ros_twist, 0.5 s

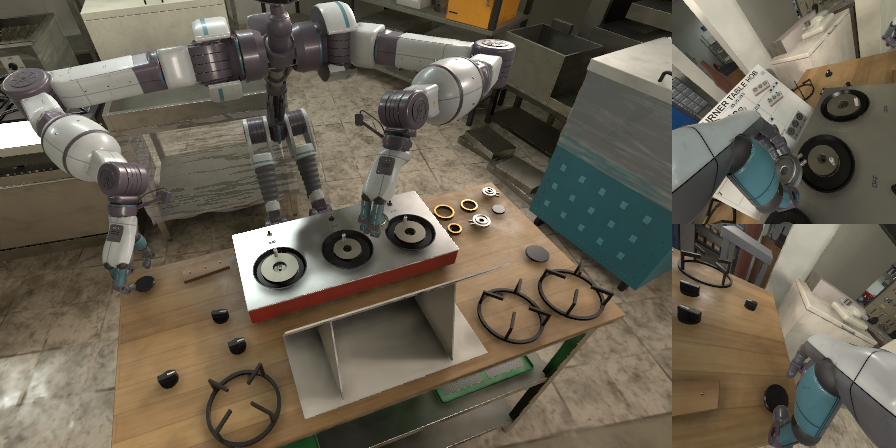R 586 -520 36, 1 -1 -100, 86 -50 1, 32, tips 24 22 136, 24 94 137, 8 54 93. L 734 61 180, 0 1 -100, -79 62 1, 52, tips 22 -20 153, 34 -93 154, 9 -93 155. Base. Camera 1336 -237 817, -68 22 -70, 33 94 -2

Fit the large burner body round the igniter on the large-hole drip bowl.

right_twist: {linear: {x: 0.000, y: -0.001, z: -0.001}, angular: {x: 0.00, y: 0.00, z: 0.00}}
right_gripper: {position: 0.032}
right_thumb: {thumb_x: 0.000, thumb_y: 0.000, thumb_z: 0.000}
right_index: {index_x: 0.000, index_y: 0.000, index_z: 0.000}
right_middle: {middle_x: 0.000, middle_y: 0.000, middle_z: 0.000}
left_twist: {linear: {x: -0.007, y: -0.238, z: -0.015}, angular: {x: 0.00, y: -0.01, z: -1.05}}
left_gripper: {position: 0.038}
left_thumb: {thumb_x: 0.000, thumb_y: 0.000, thumb_z: 0.000}
left_index: {index_x: 0.000, index_y: 0.000, index_z: 0.000}
left_middle: {middle_x: 0.000, middle_y: 0.000, middle_z: 0.000}
cmd_vel: {linear: {x: 0.000, y: 0.000}, angular: {z: 0.000}}
